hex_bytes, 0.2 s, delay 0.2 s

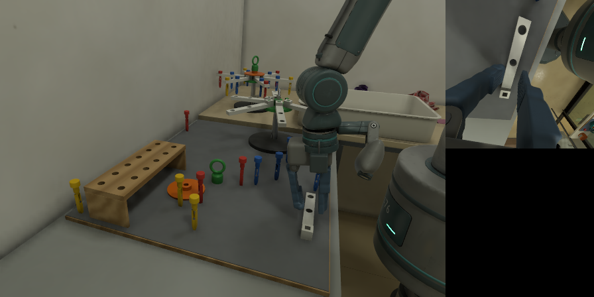R 214 353 503, 14 99 -5, 94 -15 -31, 29. Base. Camera 409, 1 41 91, 100 -3 0

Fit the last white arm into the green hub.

8047DF88A800800800AD9800800800
